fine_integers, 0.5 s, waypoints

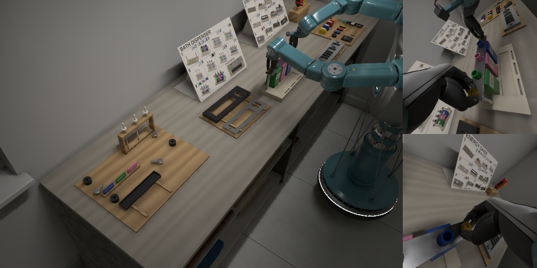R 592 -111 155, 0 0 -100, 38 -92 0, 17, tips 15 32 123, 24 64 125, 5 63 125. L 645 134 155, 0 0 -100, -41 91 0, 17, tips 15 -32 123, 24 -63 125, 6 -64 125. Base. Camera 378 1563 1139, 29 -64 -72, -91 -42 1
59190,-11061,15478,-30797,-6165,25,1672,1506,3170,12330,2418,6399,12513,531,6285,12467,64501,13361,15455,6629,-30688,-7,1696,1471,-3166,12339,2408,-6342,12504,623,-6382,12501,0,0,0

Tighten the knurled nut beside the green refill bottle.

59225,-11132,15543,-29403,-11065,36,2192,1543,2847,12398,2432,6708,12556,520,6527,12509,64435,13263,15485,13735,-28218,-13,2234,1578,-2846,12396,2401,-6745,12526,543,-6652,12535,4,17,1
